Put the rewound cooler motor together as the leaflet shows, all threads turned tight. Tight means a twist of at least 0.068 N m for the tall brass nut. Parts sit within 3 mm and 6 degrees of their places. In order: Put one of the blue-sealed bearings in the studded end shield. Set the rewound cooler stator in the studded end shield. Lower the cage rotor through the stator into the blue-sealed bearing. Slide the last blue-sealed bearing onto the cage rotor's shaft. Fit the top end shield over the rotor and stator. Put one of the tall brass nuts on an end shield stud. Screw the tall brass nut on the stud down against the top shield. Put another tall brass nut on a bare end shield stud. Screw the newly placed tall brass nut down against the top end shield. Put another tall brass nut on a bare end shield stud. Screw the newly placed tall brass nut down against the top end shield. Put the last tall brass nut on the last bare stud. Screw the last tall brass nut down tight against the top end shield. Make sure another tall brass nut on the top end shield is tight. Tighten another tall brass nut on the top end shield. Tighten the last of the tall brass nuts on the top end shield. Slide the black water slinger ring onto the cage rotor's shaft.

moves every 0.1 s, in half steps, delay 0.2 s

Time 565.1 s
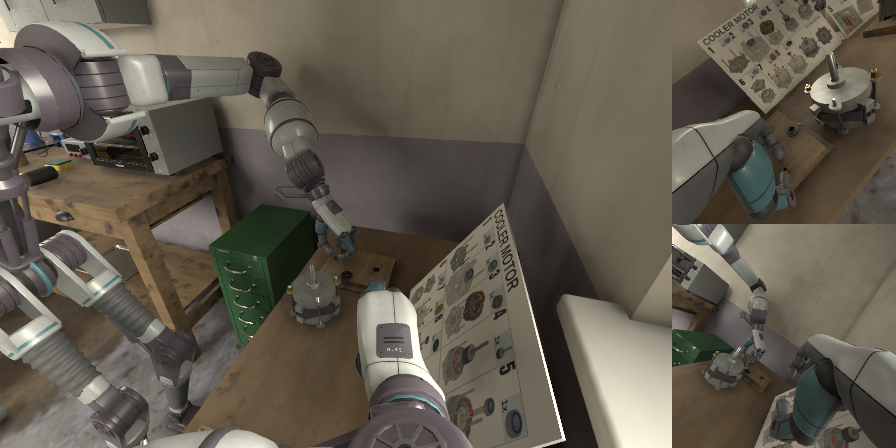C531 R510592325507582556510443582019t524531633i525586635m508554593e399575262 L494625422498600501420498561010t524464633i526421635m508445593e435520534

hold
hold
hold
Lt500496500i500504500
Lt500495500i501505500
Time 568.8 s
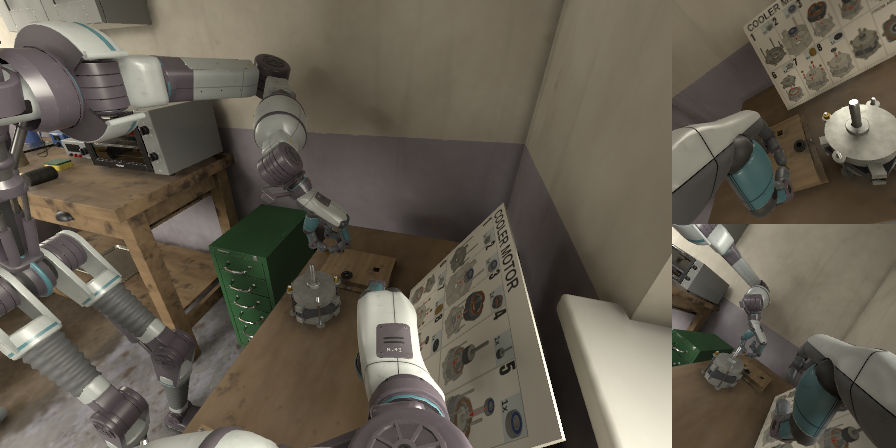C531 R510592325507582556510443582019t524531633i525586635m508554593e399575262 L489615414497600500401497513000t524456633i528432636m508444579e444522527

L489488477502460500500
L489488477502460500500
L487488478502462500500
L487488478502462500500
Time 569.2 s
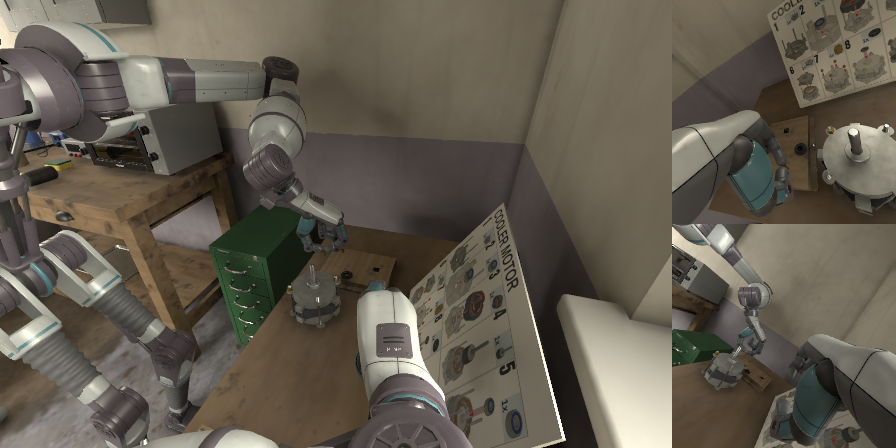C531 R510592325507582556510443582019t524531633i525586635m508554593e399575262 L487613410498600499401498489000t524456633i528432636m508444579e452523518

L485488478502462502500e540508442
L486490476502460502500e540508440
L488488475502460500500e537510438
L487490478502462502500e532516443
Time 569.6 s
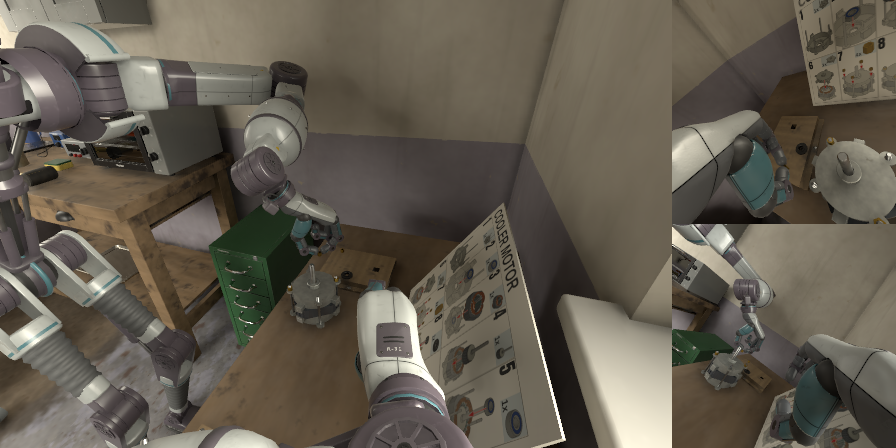C531 R510592325507582556510443582019t524531633i525586635m508554593e399575262 L484610405498600499409498459000t524456633i528432636m508444579e459526508

L487488478502462502500e529516447
L487488478500462502500e526508446
L487488478500462500500e529488439
L489492481502462500500e530476443
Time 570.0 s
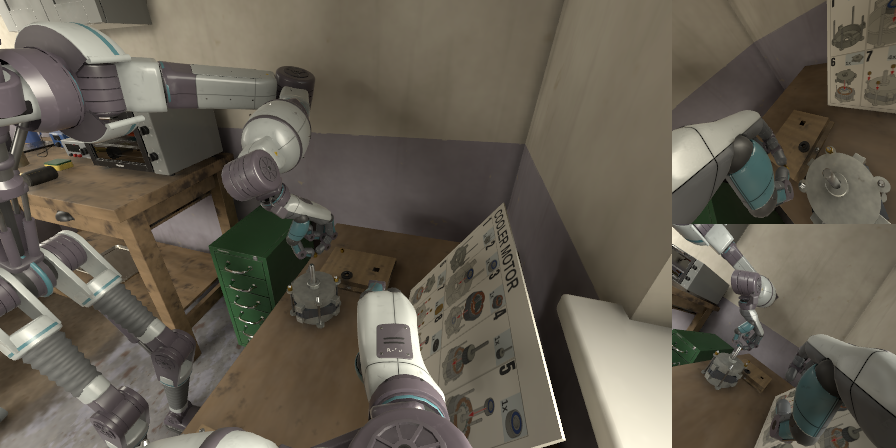C531 R510592325507582556510443582019t524531633i525586635m508554593e399576262 L481607401498600498424497436000t524456633i528432636m508444579e466529497

L494494487502462502500e525472448
L494498489502466502500e520476457
L492498487500476502500e515484463
L490510487500486502500e513484468
